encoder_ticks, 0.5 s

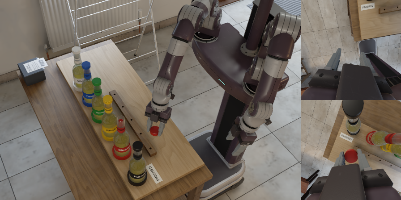R joints -33 38 28 70 3 29 -5, 505 103 267, 21 16 -96, 57 -82 -1, 40. L joints 41 -5 37 118 24 27 -82, 305 347 336, 19 -8 -98, -35 -94 1, 60. Torso joints 873. Base. Camera 986 795 1478, -35 -53 -77, -86 51 4
1677,2484,2363,2844,2082,2373,1994,40,2513,1988,2470,3387,2318,2356,1113,60,873,0,0,2048

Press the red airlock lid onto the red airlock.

1804,2518,2281,2756,2071,2511,1986,31,2514,1987,2470,3387,2318,2356,1112,60,873,0,0,2048
